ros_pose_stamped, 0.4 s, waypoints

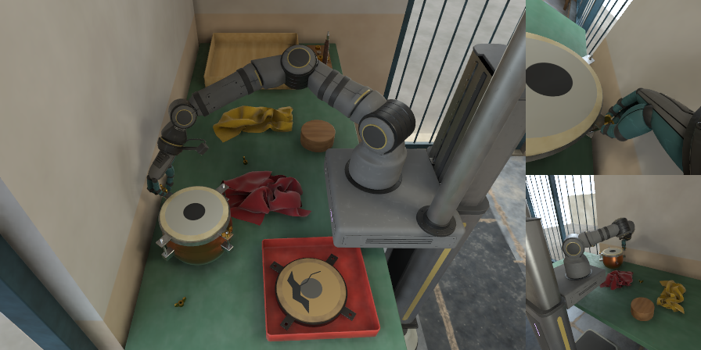R 614 39 157, 0 0 -100, 67 74 0, 8, tips 13 28 105, 18 48 105, 3 50 106. Base. Camera 339 726 945, 1 -69 -73, -100 -2 0
pose: {position: {x: 0.6142, y: 0.0385, z: 0.1567}, orientation: {x: 0.358, y: 0.934, z: 0.001, w: 0.001}}
gripper: {position: 0.0083}
thumb: {thumb_x: 0.0127, thumb_y: 0.0284, thumb_z: 0.1050}
index: {index_x: 0.0182, index_y: 0.0484, index_z: 0.1046}
middle: {middle_x: 0.0026, middle_y: 0.0502, middle_z: 0.1063}
base: {forward: 0.0000, left: 0.0000, turn_left: 0.000}

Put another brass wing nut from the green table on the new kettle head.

pose: {position: {x: 0.6143, y: 0.0381, z: 0.1562}, orientation: {x: 0.363, y: 0.932, z: 0.000, w: -0.001}}
gripper: {position: 0.0164}
thumb: {thumb_x: 0.0127, thumb_y: 0.0254, thumb_z: 0.1050}
index: {index_x: 0.0183, index_y: 0.0522, index_z: 0.1047}
middle: {middle_x: 0.0018, middle_y: 0.0551, middle_z: 0.1052}
base: {forward: 0.0001, left: 0.0001, turn_left: 0.000}
